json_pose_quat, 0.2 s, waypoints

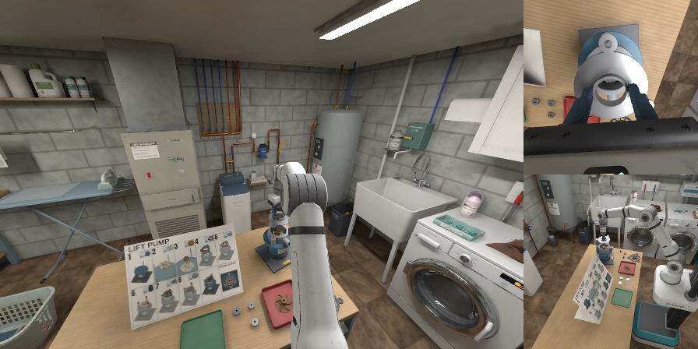R 665 -187 261, 0 1 -100, 24 -97 0, 51. Base. Camera 12 121 780, 87 -29 -39, -32 -95 0
{"arm": {"position": [0.665, -0.187, 0.261], "rotation": [0.003, -0.992, -0.123, -0.002], "gripper": 0.051}, "base": [0.000, 0.000, 0.000]}

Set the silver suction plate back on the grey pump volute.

{"arm": {"position": [0.664, -0.187, 0.227], "rotation": [0.003, -0.993, -0.120, -0.002], "gripper": 0.042}, "base": [0.000, 0.000, -0.001]}
